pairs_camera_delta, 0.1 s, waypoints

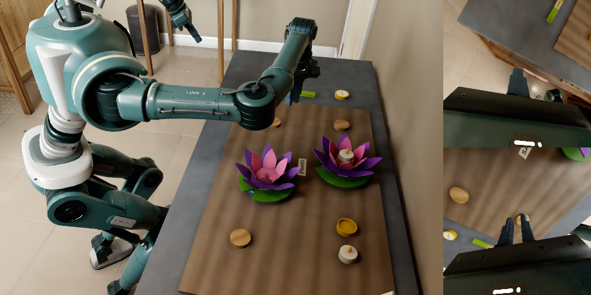R 207 -141 1088, 0 77 64, -84 34 -42, 16. L -85 -393 1340, 51 63 58, 6 65 -76, 0. Base. Camera 1472, -1 -76 -65

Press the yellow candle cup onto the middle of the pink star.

R: position x=+13 y=+45 z=-49 rotation rx=-0.1 ry=+0.6 rz=+0.5 grip=-9 | L: position x=+0 y=+0 z=+0 rotation rx=+0.1 ry=+0.0 rz=+0.2 | base forward=+0 left=+0 turn_left=+0.0
